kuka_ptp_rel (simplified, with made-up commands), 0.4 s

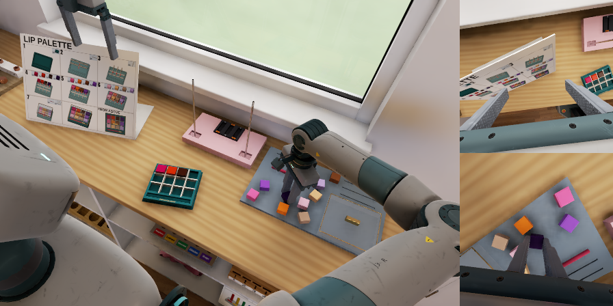R joints 89 40 -100 102 -93 80 -74, 604 -213 34, 0 0 -100, 68 73 0, 28. L joints 116 57 -97 85 -77 106 -151, 605 458 317, 0 0 -100, 0 -100 0, 128. Torso joints 651. Base. Camera 42 -243 813, 60 26 -76, 45 -89 6

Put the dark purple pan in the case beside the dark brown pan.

R: PTP_REL {A1 4.50, A2 -1.81, A3 1.47, A4 1.84, A5 4.14, A6 3.35, A7 4.89}
R: GRIP(0.5)
L: PTP_REL {A1 -0.07, A2 0.08, A3 -0.02, A4 0.09, A5 -0.03, A6 -0.10, A7 0.00}
SET_torso({t1 1.0})
